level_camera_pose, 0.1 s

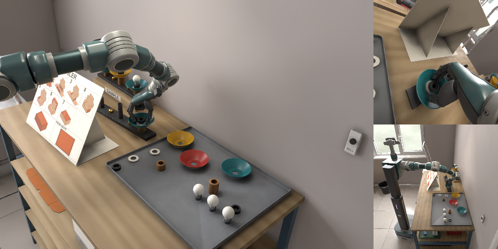R -164 711 1213, -1 100 0, -99 -1 11, 40, tips 15 20 124, 24 74 125, 6 74 125, -10 40 66, -21 39 59. Base. Camera 787, 2 52 86, 100 -3 0
R459678553499600500401499511040t500500500i500500500m500500500r500500500l500500500 B500500500

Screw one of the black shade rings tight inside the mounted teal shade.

R459678553499600500407499462040r500500499l501500499
